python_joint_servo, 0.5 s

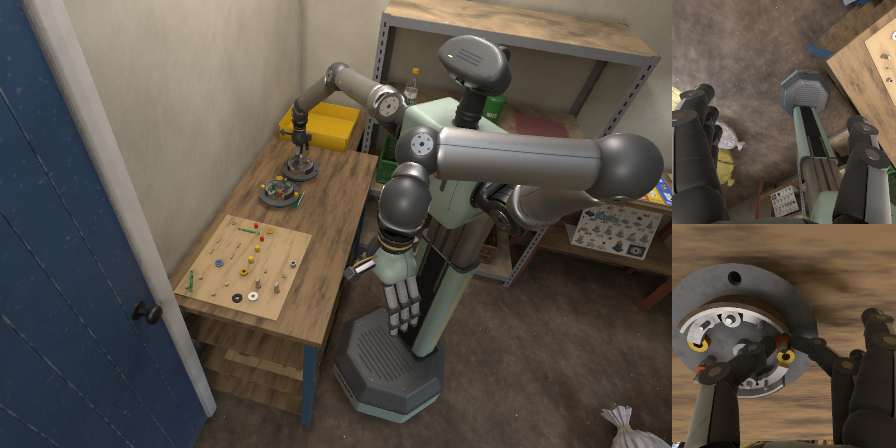R joints 43 92 -119 54 -18 35 -152, 102 -833 65, -1 -2 -100, -64 -77 2, 12, tips 0 -16 144, 23 81 144, 0 14 146, -23 78 145. L joints 155 32 -138 101 -78 49 -129, 493 265 546, 0 0 -100, 0 -100 0, 126, tips 0 76 145, 23 -74 147, 0 -74 147, -23 -74 147. Torso joints 883. Base. Camera 821 558 1135, -41 -59 -70, -86 51 8
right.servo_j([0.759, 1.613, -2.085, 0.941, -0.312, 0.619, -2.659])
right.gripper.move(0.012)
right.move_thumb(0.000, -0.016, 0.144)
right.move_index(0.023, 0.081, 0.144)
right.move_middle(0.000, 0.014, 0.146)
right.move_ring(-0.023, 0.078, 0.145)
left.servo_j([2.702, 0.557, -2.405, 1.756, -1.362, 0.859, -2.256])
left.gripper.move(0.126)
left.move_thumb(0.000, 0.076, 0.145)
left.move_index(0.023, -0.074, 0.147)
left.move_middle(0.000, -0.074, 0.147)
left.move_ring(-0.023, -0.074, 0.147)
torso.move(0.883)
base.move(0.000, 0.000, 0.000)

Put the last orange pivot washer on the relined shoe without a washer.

right.servo_j([0.748, 1.599, -2.101, 0.931, -0.278, 0.624, -2.633])
right.move_thumb(0.000, -0.017, 0.144)
right.move_index(0.023, 0.080, 0.145)
right.move_middle(0.000, 0.015, 0.146)
left.servo_j([2.702, 0.556, -2.404, 1.756, -1.362, 0.859, -2.256])
